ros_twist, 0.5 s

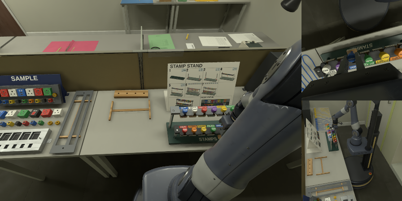R 298 -227 123, 0 0 -100, -3 100 0, 22. Head -3 50. Camera 17 149 717, 64 -3 -77, -5 -100 0

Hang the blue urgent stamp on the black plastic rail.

twist: {linear: {x: 0.049, y: 0.000, z: -0.016}, angular: {x: 0.00, y: 0.00, z: 0.00}}
gripper: {position: 0.000}
head: {pan: 0.00, tilt: 0.00}
